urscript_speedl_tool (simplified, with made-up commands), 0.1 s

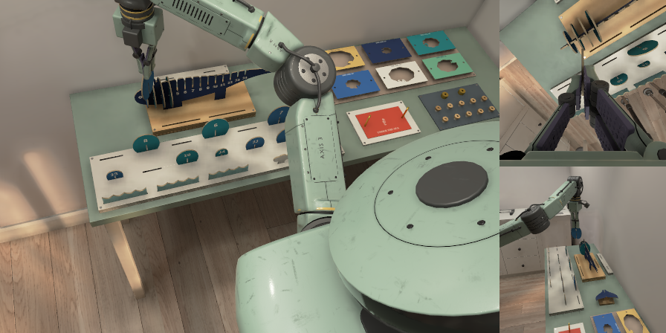R -159 753 709, 0 100 0, 97 0 -23, 2. Base. Camera 971, 8 85 52, 100 -9 0

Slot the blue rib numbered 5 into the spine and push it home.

speedl(in_tool([0.143, 0.109, -0.038, -0.03, 0.01, -1.07]), a=5)
rq_move(255)
set_base([0.000, 0.000, 0.00])
